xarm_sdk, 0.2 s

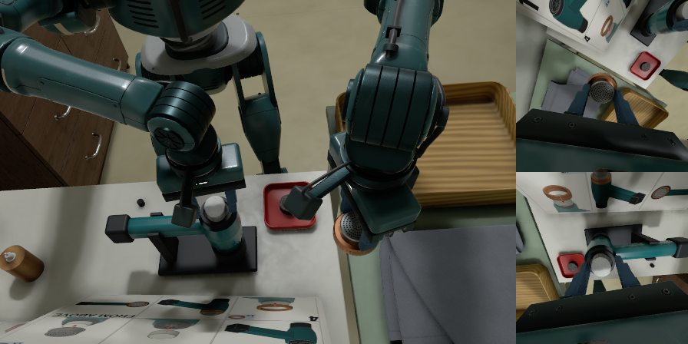R 498 12 174, 0 -1 -100, 0 -100 1, 46. L 606 198 255, -1 0 -100, -99 -14 1, 43. Base. Camera 812 80 710, -56 1 -83, 16 98 -9
right.set_servo_cartesian([498.1, 12.1, 174.4, 179.4, 0.2, -0.1])
right.set_gripper_position(355)
left.set_servo_cartesian([605.9, 197.8, 255.2, 179.7, 0.1, -82.1])
left.set_gripper_position(333)
base.move(0.0, 0.0, 0.0)

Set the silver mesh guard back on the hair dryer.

right.set_servo_cartesian([498.3, 12.7, 173.9, 179.3, 0.3, 0.0])
right.set_gripper_position(369)
left.set_servo_cartesian([606.0, 197.9, 255.2, 179.7, 0.0, -82.1])
left.set_gripper_position(258)
base.move(0.0, -0.1, 0.0)
